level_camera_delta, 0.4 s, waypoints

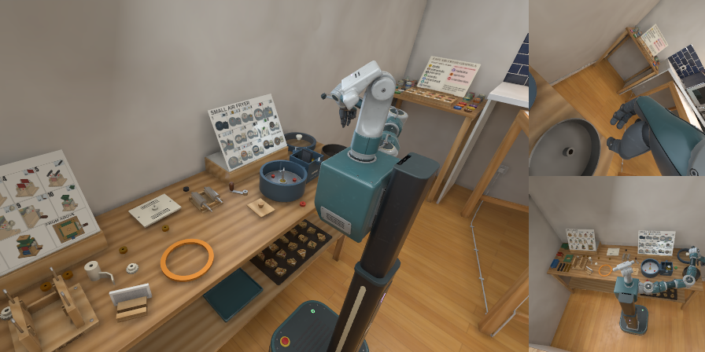R 480 602 1457, 14 98 -11, 63 0 78, 22, tips 14 29 125, 24 65 126, 6 66 125, -10 40 66, -22 39 59. Base. Camera 815, 3 55 83, 100 -5 0

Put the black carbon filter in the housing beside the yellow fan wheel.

R468503454494453487501t500500500i500500500m500500500r500500500l501500499 B500500500
